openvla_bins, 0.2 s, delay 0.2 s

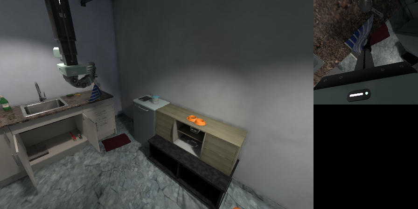R -1040 -362 2253, -3 91 41, 95 -11 31, 2. Base. Camera 1848, 3 -91 -41

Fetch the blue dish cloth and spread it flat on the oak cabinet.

130 127 128 128 127 128 7 128 128 128
